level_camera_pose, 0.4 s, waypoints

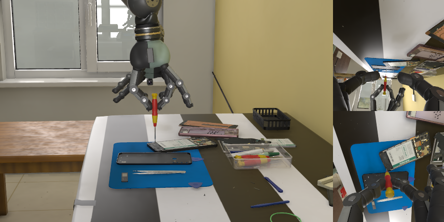R -27 236 1111, 9 100 -2, 99 -9 6, 5, tips 0 -13 144, 23 78 145, 0 11 146, -23 78 145. L -35 266 1324, 4 70 -71, 100 0 6, 29, tips 0 25 129, 23 -102 129, 0 -22 131, -23 -103 129. Base. Camera 1051, 0 22 97, 100 0 0
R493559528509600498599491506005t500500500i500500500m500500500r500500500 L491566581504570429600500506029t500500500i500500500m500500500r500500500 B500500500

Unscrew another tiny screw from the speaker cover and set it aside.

R499559532505600492567491426000t500519490i500500499m500471484 Lt500501500r500501501
